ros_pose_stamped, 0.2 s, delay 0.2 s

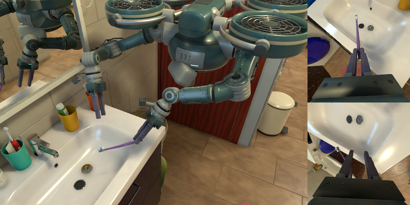R 416 -268 152, 31 30 -90, -90 -21 -38, 34. L 436 -79 113, 49 -41 -77, -71 -70 -8, 9. Camera 922 266 778, -68 -37 -63, -48 88 -1
right_pose: {position: {x: 0.4162, y: -0.2680, z: 0.1520}, orientation: {x: -0.778, y: 0.587, z: -0.035, w: 0.220}}
right_gripper: {position: 0.0336}
left_pose: {position: {x: 0.4365, y: -0.0794, z: 0.1130}, orientation: {x: 0.863, y: -0.375, z: 0.324, w: 0.096}}
left_gripper: {position: 0.0093}

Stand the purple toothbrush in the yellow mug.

right_pose: {position: {x: 0.4207, y: -0.2283, z: 0.1631}, orientation: {x: -0.710, y: 0.592, z: 0.086, w: 0.371}}
left_pose: {position: {x: 0.4364, y: -0.0831, z: 0.1329}, orientation: {x: 0.731, y: -0.568, z: 0.356, w: 0.123}}
left_gripper: {position: 0.0060}
